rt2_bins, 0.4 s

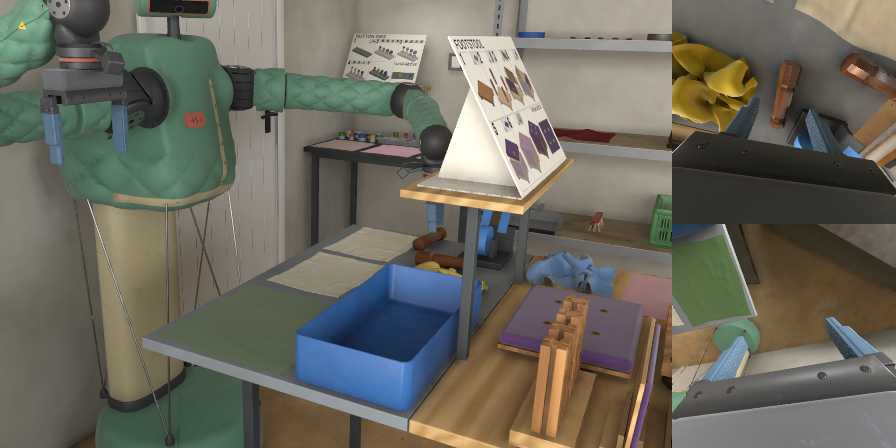R 526 -733 1205, 0 0 -100, 0 -100 0, 110. L 801 102 919, 6 1 -100, -10 100 0, 66. Base. Camera 1311 -1423 1385, -44 85 -28, 88 47 2

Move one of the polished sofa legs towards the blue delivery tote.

0 128 128 128 128 128 128 0 134 129 101 132 86 129 103 128 128 128
